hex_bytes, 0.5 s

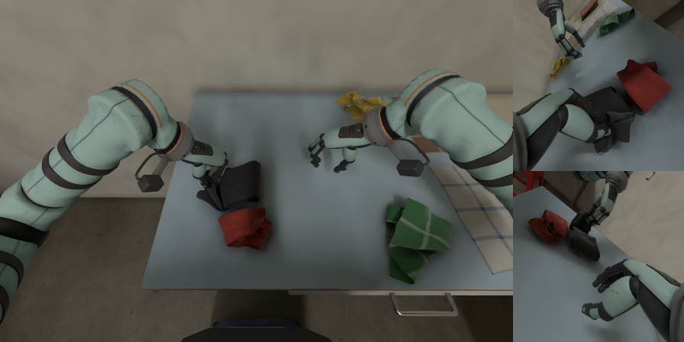R 150 356 267, 1 100 1, -91 0 42, 30, tips 12 18 105, 18 61 105, 3 61 105. L -93 371 234, -13 99 -6, -91 -14 -40, 0, tips 13 -29 105, 18 -42 105, 3 -40 105. Base. Head 0 38. Camera 567, 0 82 58, 100 0 0

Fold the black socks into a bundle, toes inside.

8008008008008008009F980080080080080080080080080080766F7C965B7E6873FFF800800800800800800800800800800800800800800
